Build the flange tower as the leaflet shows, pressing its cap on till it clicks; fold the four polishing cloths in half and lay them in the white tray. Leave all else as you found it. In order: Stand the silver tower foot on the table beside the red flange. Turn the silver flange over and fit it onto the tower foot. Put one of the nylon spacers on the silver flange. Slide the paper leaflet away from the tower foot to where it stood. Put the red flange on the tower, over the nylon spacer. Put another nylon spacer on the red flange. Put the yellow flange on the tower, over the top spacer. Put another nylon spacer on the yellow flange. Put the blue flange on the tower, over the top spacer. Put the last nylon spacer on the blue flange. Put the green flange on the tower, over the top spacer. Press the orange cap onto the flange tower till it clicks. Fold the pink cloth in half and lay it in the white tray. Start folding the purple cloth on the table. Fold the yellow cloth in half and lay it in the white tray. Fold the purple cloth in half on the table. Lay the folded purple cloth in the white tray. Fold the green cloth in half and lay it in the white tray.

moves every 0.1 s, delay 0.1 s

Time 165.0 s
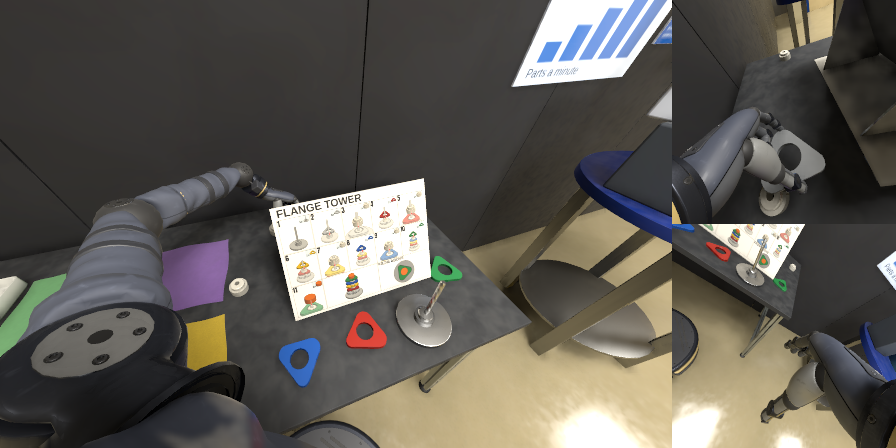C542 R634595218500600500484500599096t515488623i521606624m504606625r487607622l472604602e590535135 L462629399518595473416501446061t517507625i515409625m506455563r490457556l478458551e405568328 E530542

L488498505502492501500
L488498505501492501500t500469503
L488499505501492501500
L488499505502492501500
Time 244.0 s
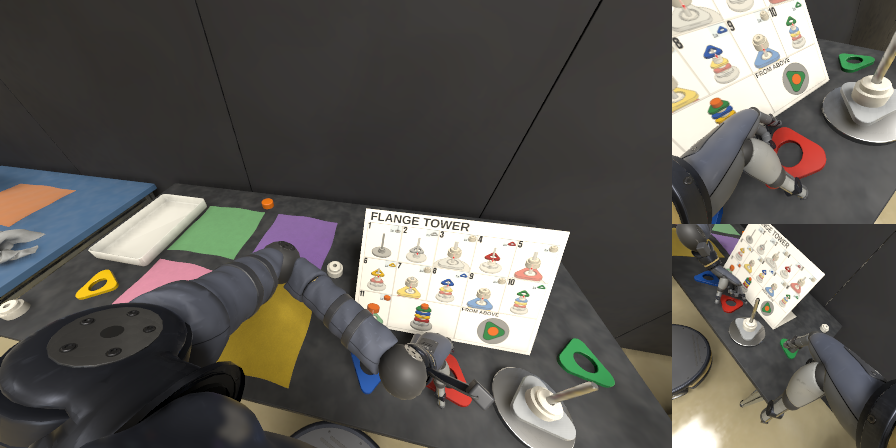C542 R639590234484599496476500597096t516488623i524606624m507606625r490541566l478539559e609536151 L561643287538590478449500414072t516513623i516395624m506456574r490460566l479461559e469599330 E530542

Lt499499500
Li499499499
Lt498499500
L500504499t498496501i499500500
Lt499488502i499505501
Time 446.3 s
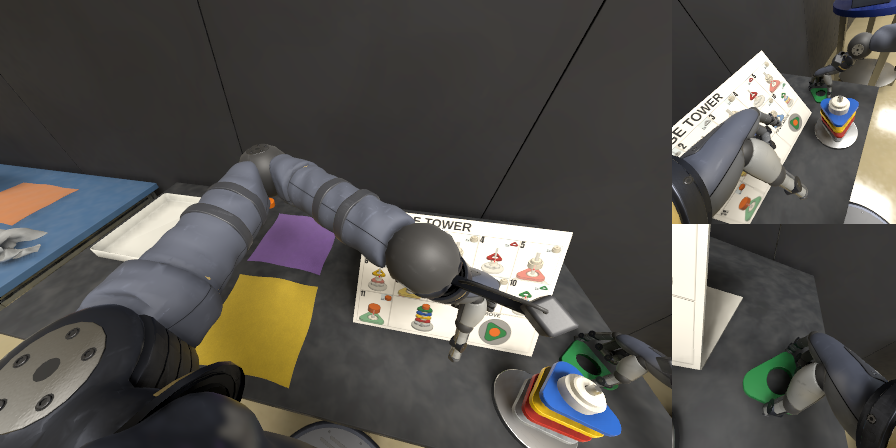C542 R643642293472595513542499591060t515495624i515597625m506544563r490542557l478541552e628574189 L555590289521594473422500438072t515512623i515394624m506457574r490460566l479461560e468550344 E530542

R500484500
R500483501
R499484500
R500488500
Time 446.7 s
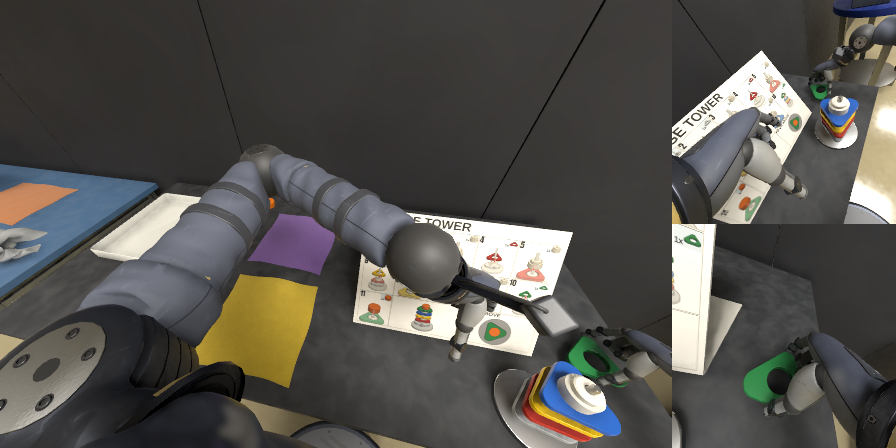C542 R644636293473595514542499591061t515495624i515597625m506545563r490542556l478542551e629572188 L555590289521594473422500438072t515512623i515394624m506457574r490460566l479461560e468550344 E530542

R500493500
R499496500
Rt503535500
R500498500
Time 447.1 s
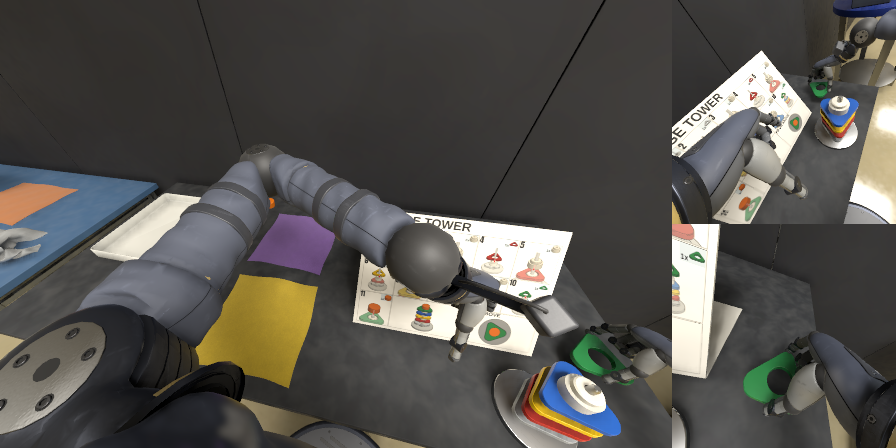C542 R643633293473595514542499591061t515495624i515597625m506545563r490542556l478542551e629571188 L555590289521594473422500438072t515512623i515394624m506457574r490460566l479461560e468550344 E530542

hold
R499496499500498501500
R498493498500495501500
R497488498500491500500
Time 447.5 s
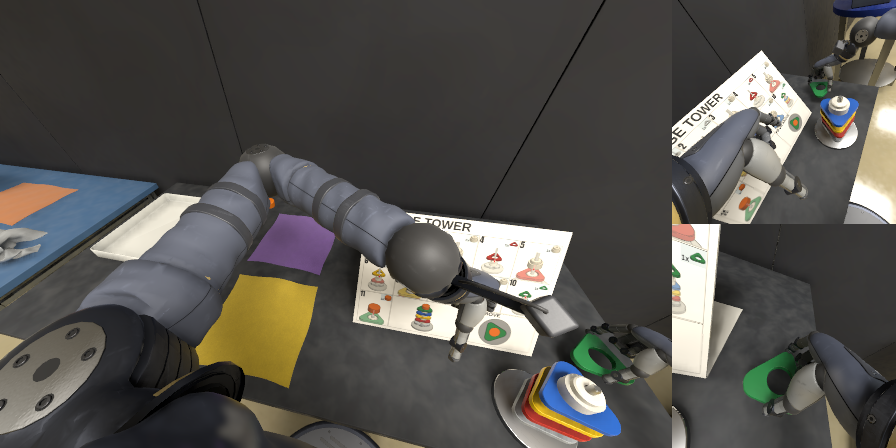C542 R643632293472595514541499591061t516495624i515597625m506545563r490542556l478542551e629571188 L555590289521594473422500438072t515512623i515394624m506457574r490460566l479461560e468550344 E530542

R496484497500488500500
R495481496500486501500
R494480496500485501500
R494480496501485501500
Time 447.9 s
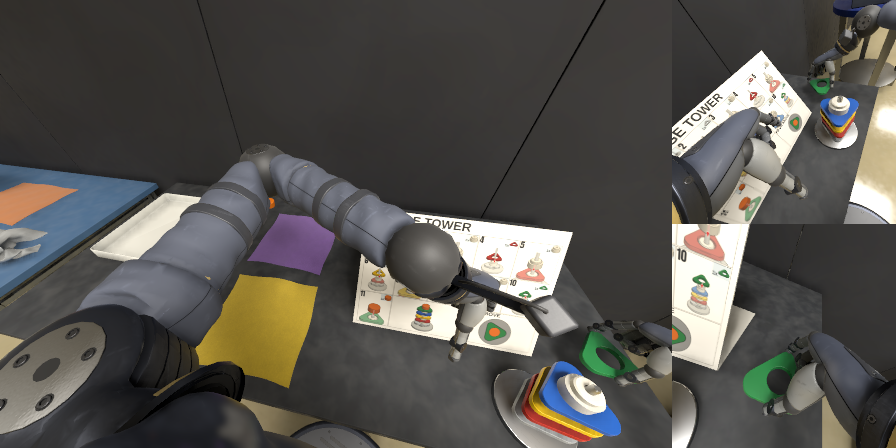C542 R642626291470595509525499597061t516495624i515597625m506545563r490542556l478542551e629570188 L555590289521594473422500438072t515512623i515394624m506457574r490460566l479461560e468550344 E530542

R495480496501485501500
R495480496500485501500
R495481496500485501500
R495481496500485501500
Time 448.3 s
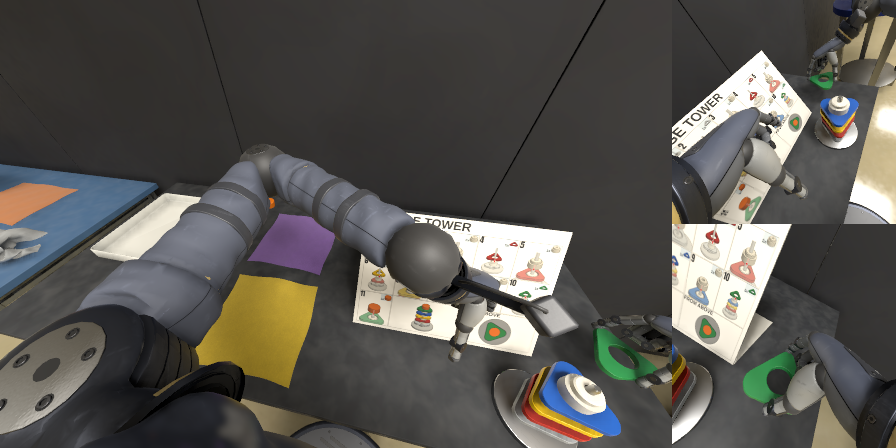C542 R639618289467595503503498600061t516495624i515597625m506545563r490542556l478542551e629569190 L555590289521594473422500438072t515512623i515394624m506457574r490460566l479461560e468550344 E530542

R494481496500485500500
R493482496500485500500
R492484495500485501500
R491486494499485501500
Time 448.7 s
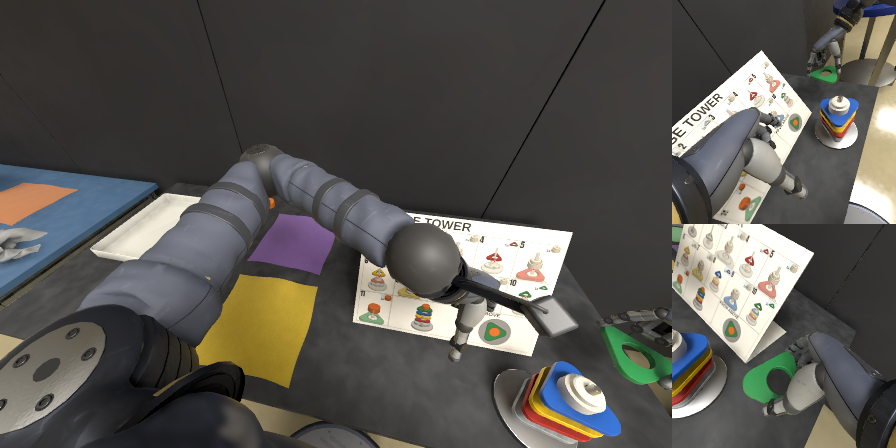C542 R637611287467594496480498598061t516495624i515597625m506545563r490542556l478542551e630569193 L555590289521594473422500438072t515512623i515394624m506457574r490460566l479461560e468550344 E530542

R490487494499485500500
R490487494500485500500
R489487495500485500500e501497508
R489488494500486500500e502494508
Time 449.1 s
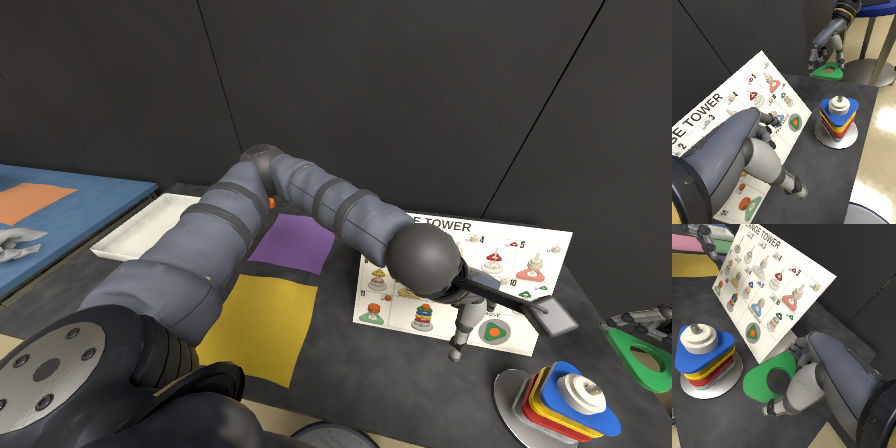C542 R633605284469594488458498591061t516495624i515597625m506545563r490542556l478542551e631569197 L555590289521594473422500438072t515512623i515394624m506457574r490460566l479461560e468550344 E530542

R489487494500486500500
R490487494500485500500
R489488494499485500500t503535500i501470500
R489488494499485500500
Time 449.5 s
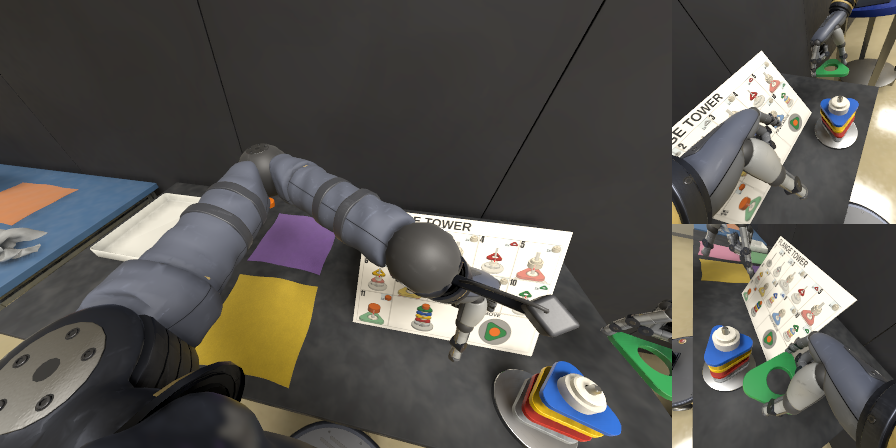C542 R628600282472594482439497579061t516495624i515597625m506545563r490542556l478542551e631567201 L555589289521594473422500438072t515512623i515394624m506457574r490460566l479461560e468550344 E530542

R489487494500485500500
R489487495500485500500
R489487494500485500500
R488490494499485500500
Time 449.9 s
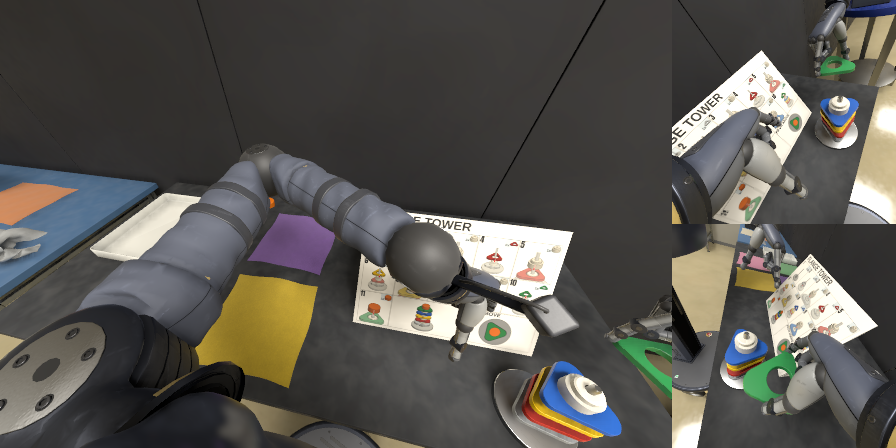C542 R624595279478594476423498563060t517496624i514597625m506545563r490542556l478542551e631567205 L555589289521594473422500438072t515512623i515394624m506457574r490460566l479461560e468550344 E530542

R485493494499485500500
R483497495500485500500
R482498495500485501500
R482498494499486501500t501534500
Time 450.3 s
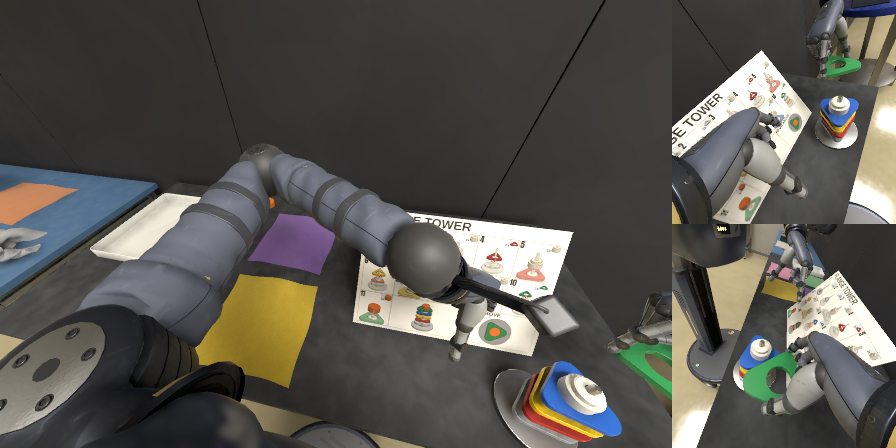C542 R618593276484594471410498544060t517496624i513597625m506545563r490542556l478542551e631567209 L555589289521594473422500438072t515512623i515394624m506457574r490460566l479461560e468550344 E530542

R482498494500486500500
R482498495500485500500e500496506
R482498494500485500500t500534500e501492506
R481498494500485500500e501491506
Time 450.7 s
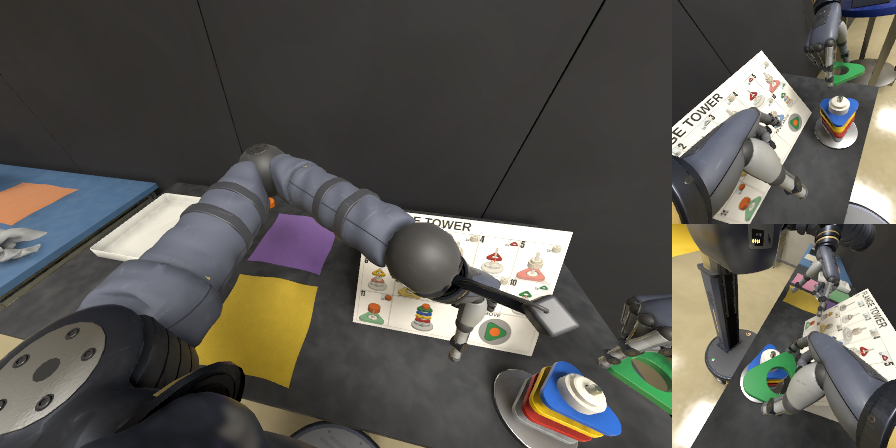C542 R611592274490594468403497523060t517496624i513597625m506545563r490542556l478542551e631567212 L555589289521594473422500438072t515512623i515394624m506457574r490460566l479461560e468550344 E530542

R481499494500485500500e500493508
R480499495500486500500e500493507
R477501496500486500500e499496510
R477506497499487500500e499496510
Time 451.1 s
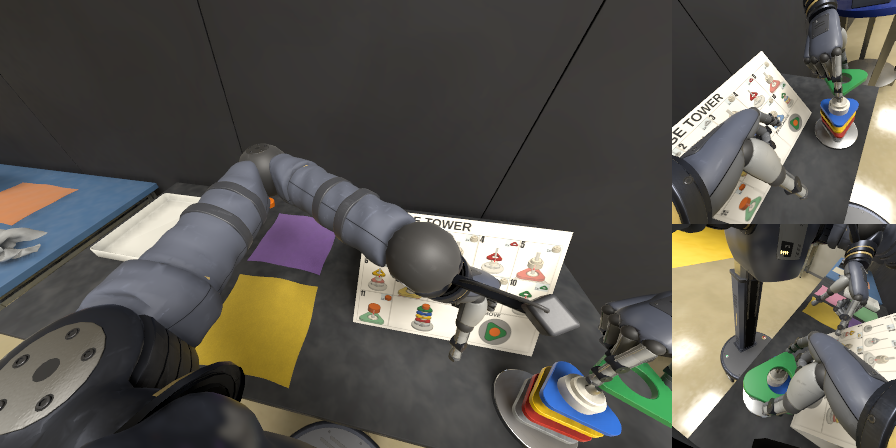C542 R603592271498594467400498501060t516496624i513597625m506545563r490542556l478542551e631563214 L555589289521594473422500438072t515512623i515394624m506457574r490460566l479461560e468550344 E530542

R481512498500489500500e499498508
R488515498500493500500e499503504
R495514499
R499510500
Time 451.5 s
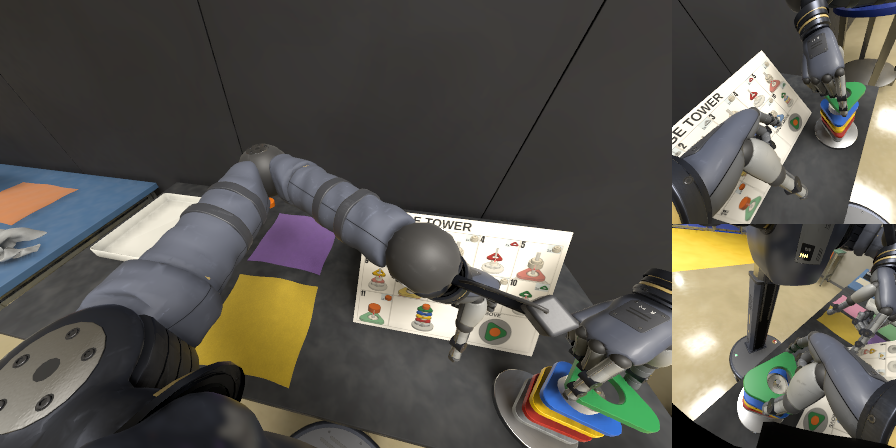C542 R595597270503594467401498484060t516496624i513597625m506545563r490542556l478542551e631564218 L555589289521594473422500438072t515512623i515394624m506457574r490460566l479461560e468550344 E530542

Rt500534500i503469501
R500499500
hold
hold
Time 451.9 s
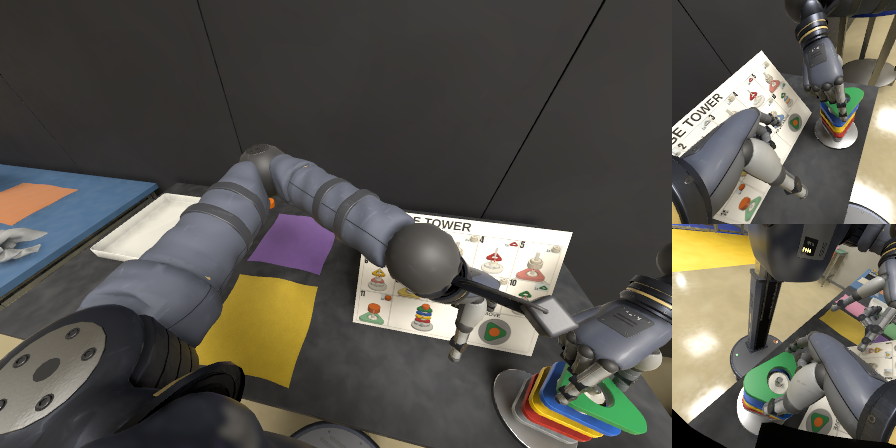C542 R595601270503594467401498484060t515496624i515597625m506545563r490542556l478542551e631565218 L555590289521594473422500438072t515512623i515394624m506457574r490460566l479461560e468550344 E530542

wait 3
R500499500t503534499
R500500500
R500501500
R500501500
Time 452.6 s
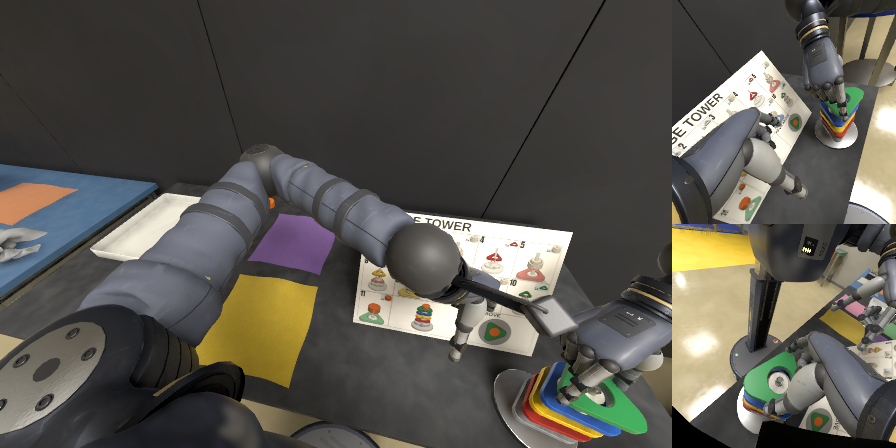C542 R595601270503594467401498484060t515496624i515598625m506545563r490542556l478542551e631565218 L555590289521594473422500438072t515512623i515394624m506457574r490460566l479461560e468550344 E530542

R499502500
R499502500
R499502500
R500503500
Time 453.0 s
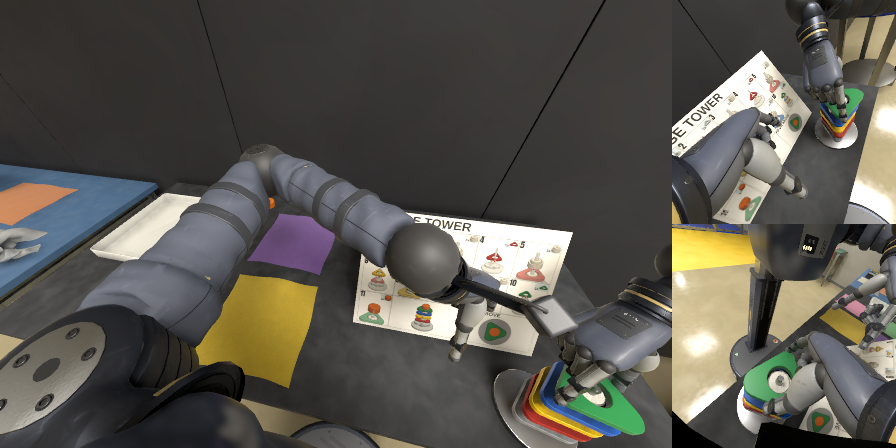C542 R595602270503594467401498484060t515497624i515598625m506545563r490542556l478542551e631565218 L555590289521594473422500438072t515512623i515394624m506457574r490460566l479461560e468550344 E530542

R500499500
hold
hold
hold
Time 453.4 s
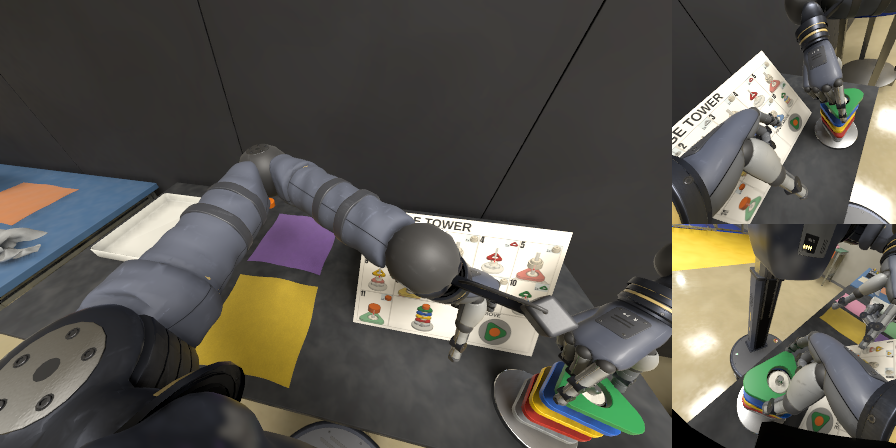C542 R595602271503594467401498484060t516497624i515598625m506545563r490542556l478542551e631565218 L555590289521594473422500438072t515512623i515394624m506457574r490460566l479461560e468550344 E530542

hold
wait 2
R500500499
hold
R500501500
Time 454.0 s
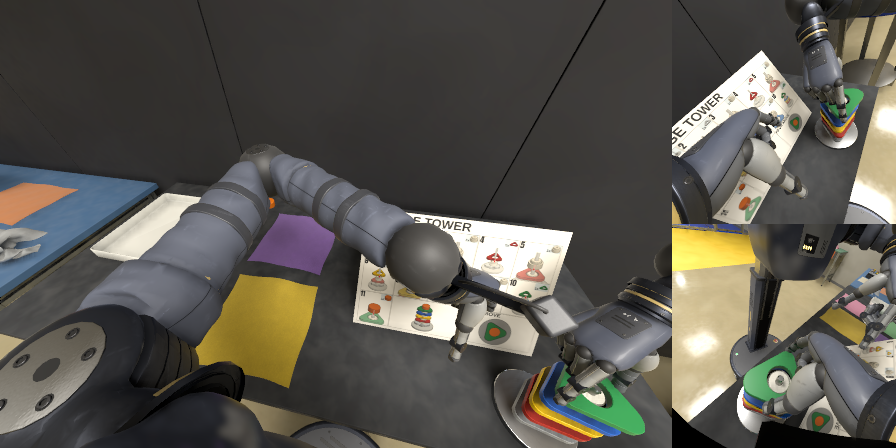C542 R595602270503594467401498484060t516497624i515598625m506545563r490542556l478542551e631565218 L555590289521594473422500438072t515512623i515394624m506457574r490460566l479461560e468550344 E530542

hold
hold
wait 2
R499499500
hold
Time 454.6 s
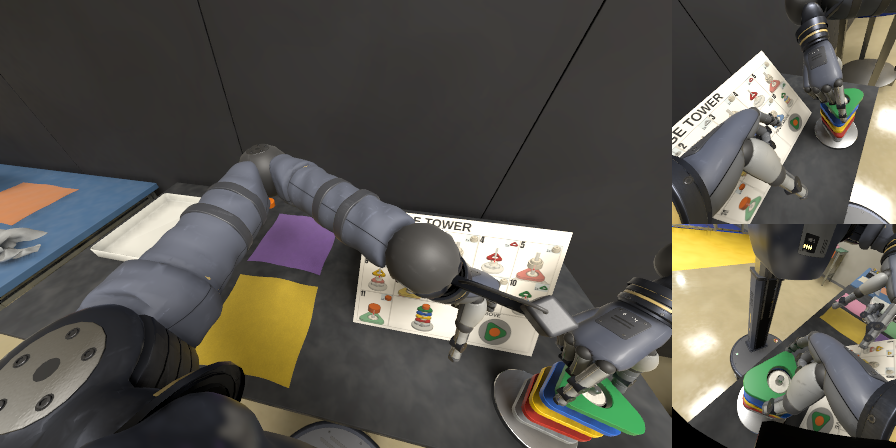C542 R595602270504594467401498484060t516497624i515598625m506545563r490542556l478542551e631565218 L555590289521594473422500438072t515512623i515394624m506457574r490460566l479461560e468550344 E530542

R501499500
R502498500
R501499500
R499500500
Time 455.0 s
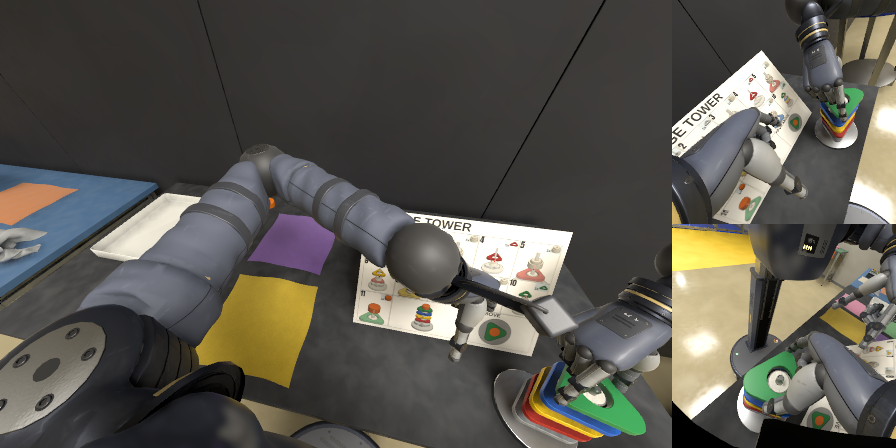C542 R595602270503594467401498484060t516497624i515598625m506545563r490542556l478542551e631565218 L555590289521594473422500438072t515512623i515394624m506457574r490460566l479461560e468550344 E530542

R499501500
R499501500
R499501500
R500501500
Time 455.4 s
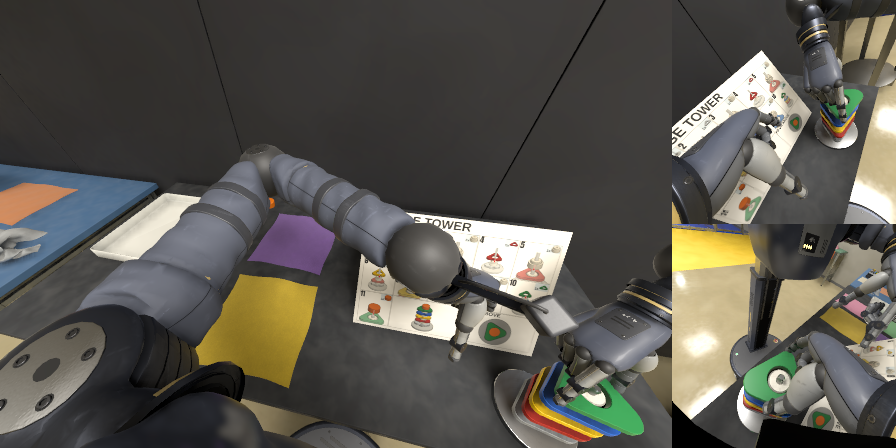C542 R595603270503594467401498484060t516497624i515598625m506545563r490542556l478542551e631566218 L555590289521594473422500438072t515512623i515394624m506457574r490460566l479461560e468550344 E530542

R500502500
R500502500500500501500
R500501500
R500502500
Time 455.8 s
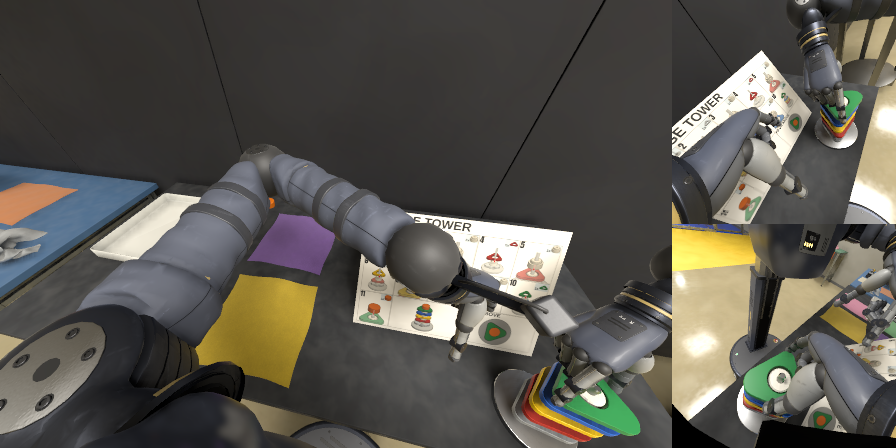C542 R595604270502594467401497484060t516497624i515598625m506545563r490542556l478542551e631566218 L555590289521594473422500438072t515512623i515394624m506457574r490460566l479461560e468550344 E530542

Rt502534500
R499502500
hold
R500502499499500500500
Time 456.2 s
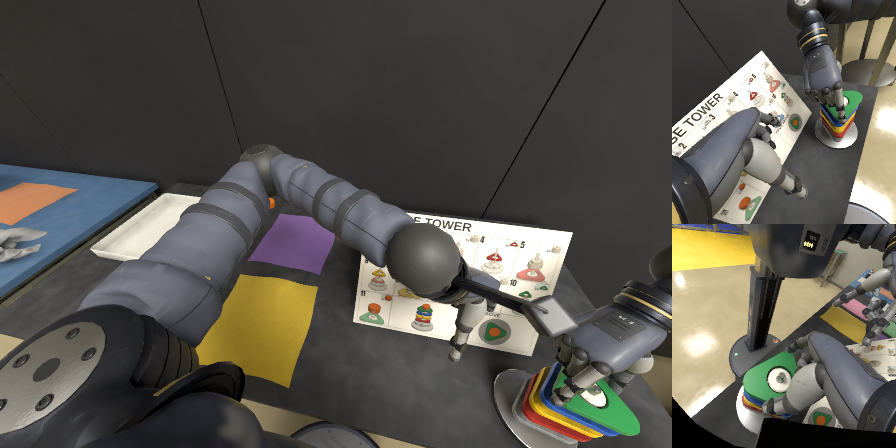C542 R596604271503594467401497484060t517496624i515598625m506545563r490542556l478542551e631567218 L555590289521594473422500438072t515512623i515394624m506457574r490460566l479461560e468550344 E530542

R500502499499500499500
R500502499500500498500
R499501499500500497500
R500499500500500500500
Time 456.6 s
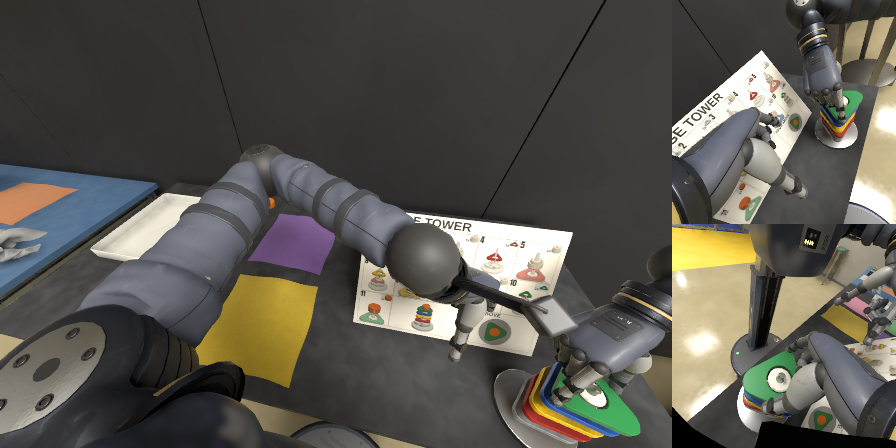C542 R595604271505594467401499484060t517496624i515598625m506545563r490542556l478542551e631566218 L555590289521594473422500438072t515512623i515394624m506457574r490460566l479461560e468550344 E530542

hold
hold
hold
hold
R500501500t500525501i501476502
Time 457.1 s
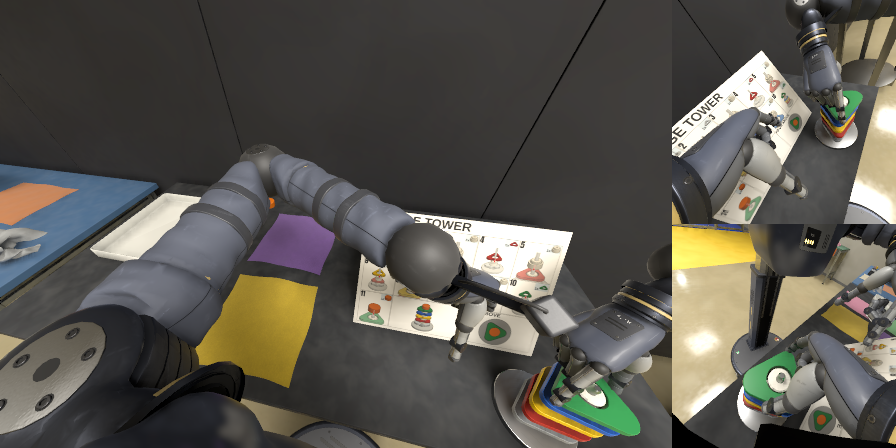C542 R595604271505594467401499484060t517496624i515598625m506545563r490542556l478542551e631566218 L555590289521594473422500438072t515512623i515394624m506457574r490460566l479461560e468550344 E530542

Rt500509501i500492501
Rt500499500i500501500
Rt500498500i500502500
R500500500t500497500i500503500
Rt500497500i500503500
Rt499494499i500505499m500499505r500500503l500498503
Ri501503499m500498507r500499504l501497505
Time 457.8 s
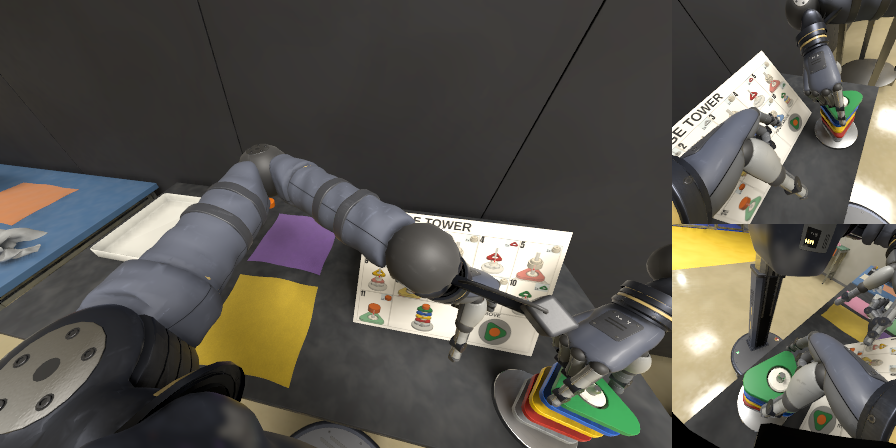C542 R595604271505594467401499484067t517492624i515603625m506545563r490542556l478542551e631566218 L555590289521594473422500438072t515512623i515394624m506457574r490460566l479461560e468550344 E530542

Rt498497499m500499508r500500505l500499503
Rm500500506r500500504l501499505
Rm500500505r500500503
Rl501499504
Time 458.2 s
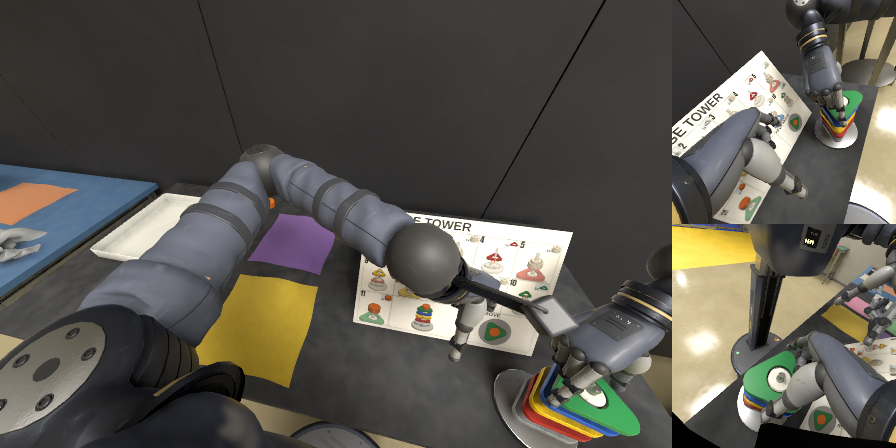C542 R595604271505594467401499484072t516488623i516606624m506544571r490542561l478540555e631566218 L555590289521594473422500438072t515512623i515394624m506457574r490460566l479461560e468550344 E530542

Rr500500502
Rr500500502
Rl500500501
Rr500499501
hold
Rr500499501
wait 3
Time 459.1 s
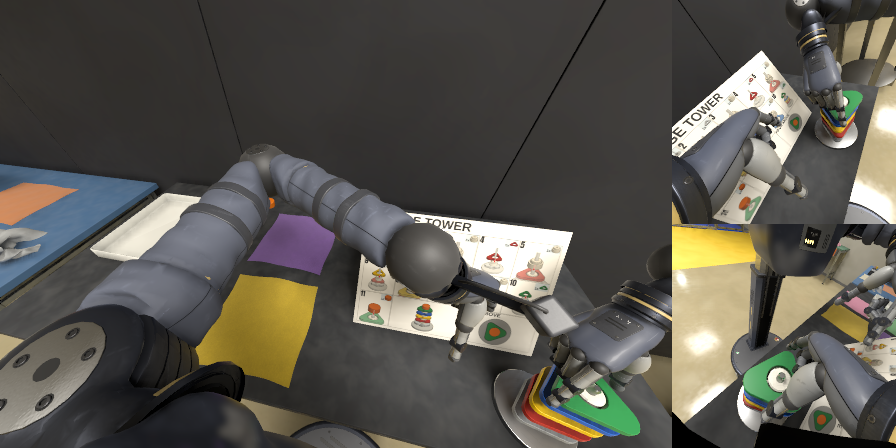C542 R595604271505594467401499484072t515488623i516606624m506543574r490540566l478539560e631566218 L555590289521594473422500438072t515512623i515394624m506457574r490460566l479461560e468550344 E530542

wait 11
R501491502
R502481503
R505471503e502481502
R509467501500501500500e502478502
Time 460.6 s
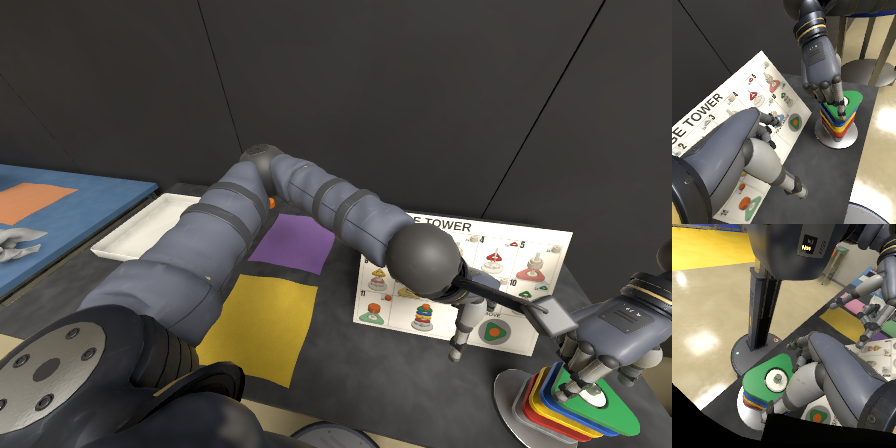C542 R596599272504594467401499484072t515488623i516606624m506543574r490540566l478539560e631565219 L555590289521594473422500438072t515512623i515394624m506457574r490460566l479461560e468550344 E530542

R513472498500505500500e502485495
R514482495500510500500e503490486
R516490493499514500500
R517495492499517500500
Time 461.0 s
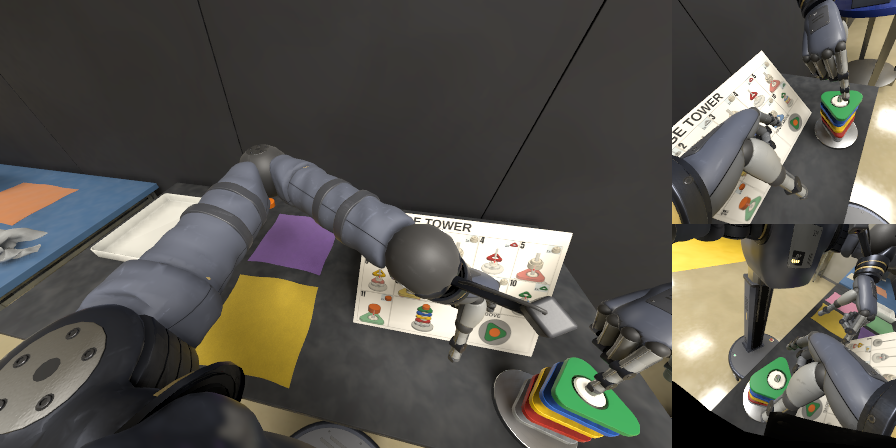C542 R602588270501594466400499494072t515488623i516606624m506543574r490540566l478539560e632557216 L555590289521594473422500438072t515512623i515394624m506457574r490460566l479461560e468550344 E530542

R516496492500518500500
R516497492500518500500
R516496492500518500500
R516496492500517500500
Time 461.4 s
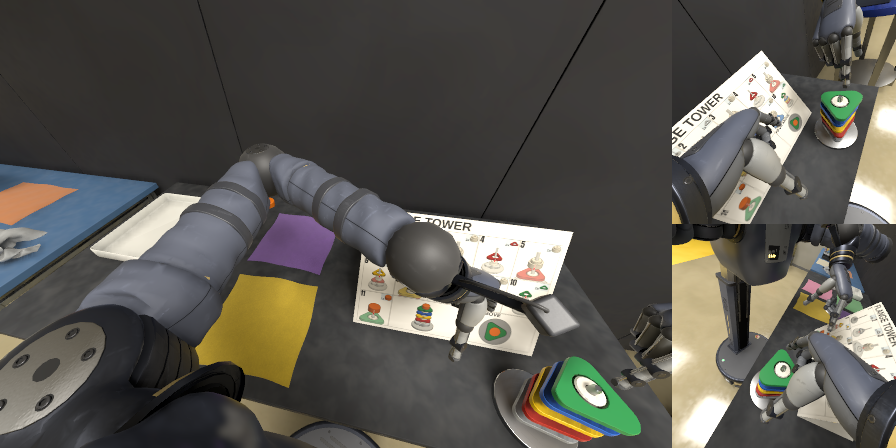C542 R609586267492594467402499521072t515488623i516606624m506543574r490540566l478539560e632557206 L555589289521594473422500438072t515512623i515394624m506457574r490460566l479461560e468550344 E530542

R516496492500517500500
R516496492500518500500
R516496492500518500500
R516497491500517499500
